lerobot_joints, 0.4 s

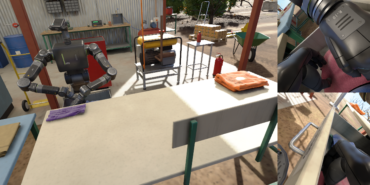R joints 61 34 -100 107 68 -29 -16, 305 23 678, -5 14 -99, 3 99 14, 0, tips 21 44 80, 18 41 121, 6 44 75, -10 41 66, -23 39 59. L joints 56 24 -77 86 79 -53 -41, 425 -20 691, 0 -2 -100, 3 100 -2, 40, tips 15 -19 124, 21 -74 125, 4 -74 125, -12 -75 121, -28 -77 109. Torso joints 241. Base. Camera 1767 213 1516, -85 22 -48, 28 96 -6
{"right_j1.pos": 61.0, "right_j2.pos": 33.7, "right_j3.pos": -99.9, "right_j4.pos": 107.0, "right_j5.pos": 67.7, "right_j6.pos": -29.2, "right_j7.pos": -16.1, "right_grip.pos": 0, "right_thumb_x.pos": 20.6, "right_thumb_y.pos": 44.5, "right_thumb_z.pos": 80.0, "right_index_x.pos": 18.5, "right_index_y.pos": 41.1, "right_index_z.pos": 121.4, "right_middle_x.pos": 6.3, "right_middle_y.pos": 43.7, "right_middle_z.pos": 74.7, "right_ring_x.pos": -9.8, "right_ring_y.pos": 40.6, "right_ring_z.pos": 66.4, "right_little_x.pos": -22.7, "right_little_y.pos": 39.2, "right_little_z.pos": 59.5, "left_j1.pos": 56.0, "left_j2.pos": 24.0, "left_j3.pos": -76.5, "left_j4.pos": 86.3, "left_j5.pos": 79.0, "left_j6.pos": -52.6, "left_j7.pos": -41.1, "left_grip.pos": 41, "left_thumb_x.pos": 14.7, "left_thumb_y.pos": -19.4, "left_thumb_z.pos": 124.3, "left_index_x.pos": 20.9, "left_index_y.pos": -74.2, "left_index_z.pos": 125.4, "left_middle_x.pos": 3.9, "left_middle_y.pos": -74.0, "left_middle_z.pos": 125.3, "left_ring_x.pos": -12.4, "left_ring_y.pos": -74.7, "left_ring_z.pos": 121.3, "left_little_x.pos": -27.6, "left_little_y.pos": -76.6, "left_little_z.pos": 109.2, "t1.pos": 241.1, "forward.pos": 0.0, "left.pos": 0.0, "turn_left.pos": 0.0}

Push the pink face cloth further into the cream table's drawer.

{"right_j1.pos": 61.2, "right_j2.pos": 32.0, "right_j3.pos": -100.4, "right_j4.pos": 106.5, "right_j5.pos": 65.9, "right_j6.pos": -29.1, "right_j7.pos": -13.6, "right_grip.pos": 0, "right_thumb_x.pos": 20.6, "right_thumb_y.pos": 44.6, "right_thumb_z.pos": 79.9, "right_index_x.pos": 17.8, "right_index_y.pos": 43.4, "right_index_z.pos": 122.4, "right_middle_x.pos": 6.3, "right_middle_y.pos": 43.7, "right_middle_z.pos": 74.6, "right_ring_x.pos": -9.8, "right_ring_y.pos": 40.6, "right_ring_z.pos": 66.3, "right_little_x.pos": -22.6, "right_little_y.pos": 39.3, "right_little_z.pos": 59.4, "left_j1.pos": 55.8, "left_j2.pos": 24.0, "left_j3.pos": -76.6, "left_j4.pos": 86.0, "left_j5.pos": 79.0, "left_j6.pos": -52.6, "left_j7.pos": -41.3, "left_grip.pos": 42, "left_thumb_x.pos": 15.3, "left_thumb_y.pos": -20.0, "left_thumb_z.pos": 124.5, "left_index_x.pos": 21.0, "left_index_y.pos": -74.4, "left_index_z.pos": 125.6, "left_middle_x.pos": 3.9, "left_middle_y.pos": -74.6, "left_middle_z.pos": 125.1, "left_ring_x.pos": -12.4, "left_ring_y.pos": -74.7, "left_ring_z.pos": 121.2, "left_little_x.pos": -27.5, "left_little_y.pos": -76.0, "left_little_z.pos": 109.1, "t1.pos": 240.7, "forward.pos": 0.0, "left.pos": 0.0, "turn_left.pos": 0.0}
